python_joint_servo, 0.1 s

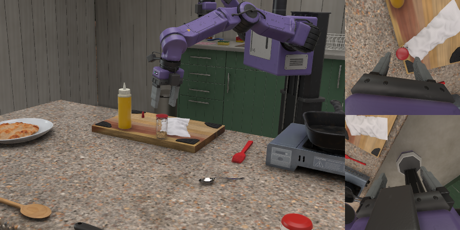R joints 141 2 67 81 112 102 -147, 419 67 365, 0 0 -100, 0 -100 0, 94. L joints 110 1 -36 44 71 -85 105, 672 370 154, 10 -15 -98, -94 -34 -4, 62. Torso joints 705. Camera 991 1612 470, -26 -93 -27, -96 27 2
right.servo_j([2.466, 0.037, 1.169, 1.411, 1.956, 1.784, -2.563])
right.gripper.move(0.094)
left.servo_j([1.911, 0.023, -0.629, 0.770, 1.231, -1.489, 1.832])
left.gripper.move(0.062)
torso.move(0.705)

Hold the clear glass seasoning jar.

left.servo_j([1.869, 0.043, -0.620, 0.722, 1.249, -1.473, 2.075])
